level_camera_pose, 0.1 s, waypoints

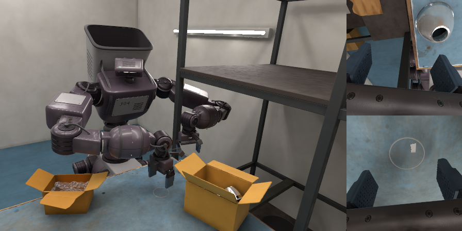R -23 565 838, 1 100 0, 71 -1 -71, 94. L 107 546 1069, 5 100 5, -96 6 -26, 94. Camera 633, 2 32 95, 100 -5 0
R494641459501600500571499429094 L527636517505600505404506474094

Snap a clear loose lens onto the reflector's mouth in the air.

R493642457501600500574499432094 L518637513501600501403502476094
